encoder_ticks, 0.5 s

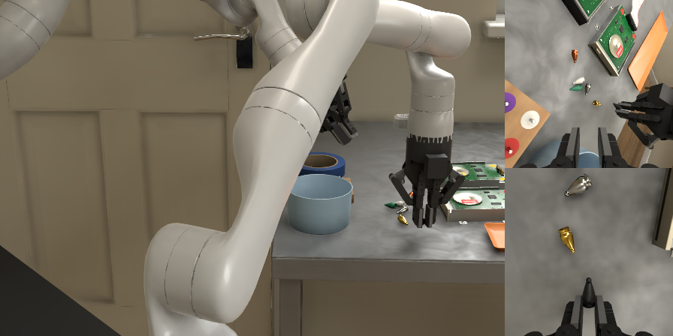R joints 22 58 17 50 -14 75 45, 683 -153 45, -2 -2 -100, 81 -58 -1, 10. L joints -3 49 -19 70 -35 50 8, 699 58 142, 18 -67 -72, 0 -73 68, 17. Camera -395 -948 633, 61 71 -36, 75 -66 -1
2301,2711,2241,2617,1887,2902,2563,10,2016,2603,1837,2845,1651,2612,2141,17

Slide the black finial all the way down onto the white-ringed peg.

2215,2679,2121,2609,1806,2899,2743,7,2016,2603,1836,2846,1651,2611,2142,17
